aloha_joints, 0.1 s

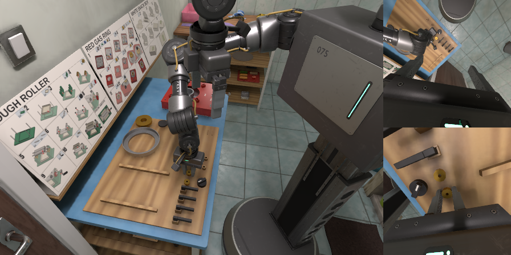R joints 77 22 -116 98 -61 -16 -68, 454 -174 27, 0 0 -100, 80 -60 0, 24. L joints 143 -9 -118 88 -52 53 -167, 455 -47 487, 0 0 -100, 0 100 0, 110. Torso joints 853. Base. Camera 621 331 779, -24 -69 -69, -94 33 0
[2.492, -0.157, -2.058, 1.543, -0.909, 0.923, -2.921, 1.00, 1.352, 0.379, -2.023, 1.706, -1.069, -0.271, -1.188, 0.22, 0.853, 0.000, 0.000, 0.000]

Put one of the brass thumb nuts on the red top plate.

[2.492, -0.157, -2.057, 1.545, -0.909, 0.922, -2.920, 1.00, 1.401, 0.393, -2.001, 1.771, -1.115, -0.250, -1.139, 0.00, 0.853, 0.000, 0.000, 0.000]
